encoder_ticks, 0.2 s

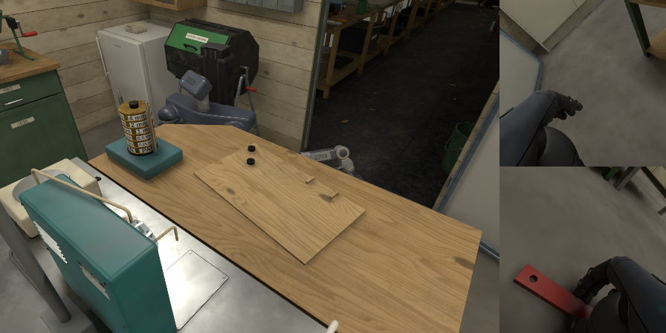R joints 85 25 -16 31 44 -75 -128, 237 -489 15, 2 1 -100, 80 60 2, 22, tips 15 27 125, 24 64 125, 6 64 126, -10 40 65, -22 39 59. L joints 84 91 77 38 -53 -73 -49, 5 855 496, 0 0 -100, -27 -96 0, 96, tips 15 12 123, 21 -106 124, 4 -106 125, -13 -107 122, -28 -104 102. Torso joints 32. Base. Camera 1331 887 1593, -72 -33 -61, -44 90 2
3017,2335,1870,2398,2553,1194,589,22,15,27,125,24,64,125,6,64,126,-10,40,65,-22,39,59,3003,3085,2929,2483,1442,1214,1488,96,15,12,123,21,-106,124,4,-106,125,-13,-107,122,-28,-104,102,32,0,0,2048

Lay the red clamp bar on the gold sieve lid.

3022,2327,1869,2420,2549,1182,597,6,18,57,113,22,51,121,6,50,119,-10,40,63,-21,39,57,3003,3085,2929,2483,1442,1214,1488,96,15,12,123,21,-106,124,4,-106,125,-13,-107,122,-28,-104,102,32,0,0,2048
